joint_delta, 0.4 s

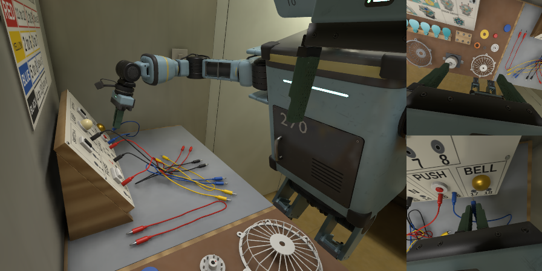R joints 94 75 -77 89 84 -72 7, 521 -511 118, 28 4 -96, 13 -99 0, 10. L joints 148 47 -98 109 122 -101 63, 398 220 370, 0 0 -100, 0 -100 0, 110. Torso joints 463. Base. Camera 621 319 441, -47 -79 -41, -87 48 7

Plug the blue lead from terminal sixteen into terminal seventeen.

R487483496490475495578490 L501500500500500500500500 B500500500
